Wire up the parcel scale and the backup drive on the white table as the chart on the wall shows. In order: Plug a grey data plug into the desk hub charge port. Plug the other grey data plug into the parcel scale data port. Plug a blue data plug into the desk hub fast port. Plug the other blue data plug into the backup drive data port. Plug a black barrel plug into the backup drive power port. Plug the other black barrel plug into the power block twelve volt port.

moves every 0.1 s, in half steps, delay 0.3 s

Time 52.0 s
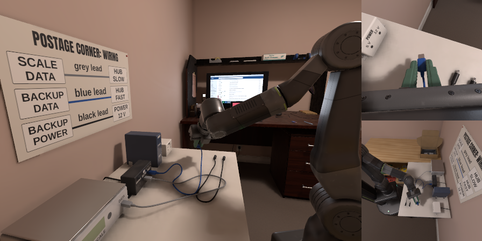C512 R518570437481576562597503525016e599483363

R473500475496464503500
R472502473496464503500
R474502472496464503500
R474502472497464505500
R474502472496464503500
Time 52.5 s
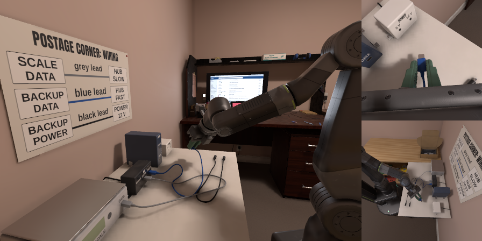C512 R510570431458576550582508557016e604482361

R474504472496464503500
R472506473496462503500
R472508471496462503500
R468512472496462501500
R464516474496464501500
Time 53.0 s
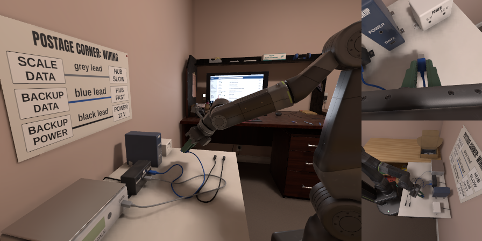C512 R503571423442576531558512580016e604482361

R458522482496468501500
R457524488496474501500
R473516495498484500500
hold
R502498498500500502500
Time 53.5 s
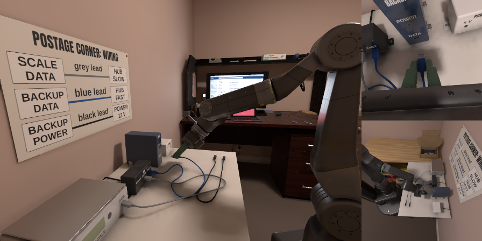C512 R493575417435575508529516594016e596483365

hold
hold
R491498506496500503500
R480500512494500503500
R476500511496500503500
